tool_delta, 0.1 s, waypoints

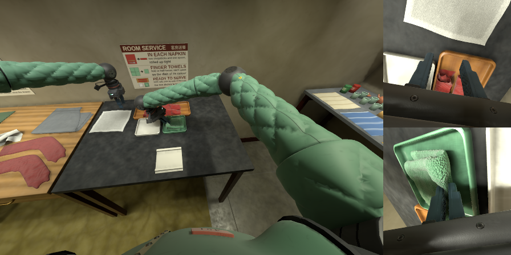R -160 606 625, 58 81 7, -81 59 -9, 7. L -449 499 683, 0 100 0, -11 0 99, 43. Base. Head -7 46. Camera 1441, 0 72 69, 100 -1 0

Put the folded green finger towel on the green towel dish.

R500498499499501500508 L500500500500499500500 B500499500 E500500
